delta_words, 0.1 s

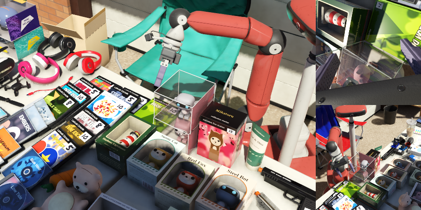R 4 841 1147, -33 83 -44, 4 48 88, 99. Camera 1756, 0 64 77, 100 0 0

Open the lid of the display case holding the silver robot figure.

R right 1 up 12 near 9 tipnear 9 ccw 1 tipleft 2 close 5
